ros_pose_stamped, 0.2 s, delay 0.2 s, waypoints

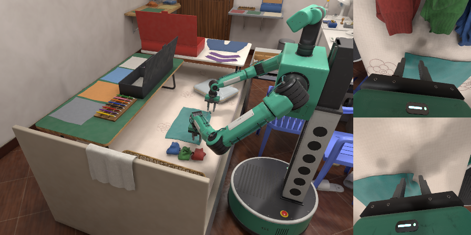R 576 -351 42, 0 8 -100, -100 -3 -1, 36. L 555 52 42, 1 -14 -99, 100 4 1, 36. Base. Camera 160 1330 1150, 32 -75 -57, -92 -39 0
right_pose: {position: {x: 0.5761, y: -0.3506, z: 0.0422}, orientation: {x: -0.719, y: 0.694, z: 0.028, w: 0.031}}
right_gripper: {position: 0.0362}
left_pose: {position: {x: 0.5552, y: 0.0519, z: 0.0423}, orientation: {x: 0.690, y: 0.720, z: -0.047, w: 0.054}}
left_gripper: {position: 0.0363}
base: {forward: 0.0000, left: 0.0000, turn_left: 0.000}

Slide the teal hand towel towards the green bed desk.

right_pose: {position: {x: 0.5754, y: -0.3505, z: 0.0864}, orientation: {x: -0.719, y: 0.694, z: 0.028, w: 0.033}}
left_pose: {position: {x: 0.5544, y: 0.0529, z: 0.0864}, orientation: {x: 0.691, y: 0.720, z: -0.048, w: 0.052}}
base: {forward: 0.0001, left: -0.0004, turn_left: 0.000}
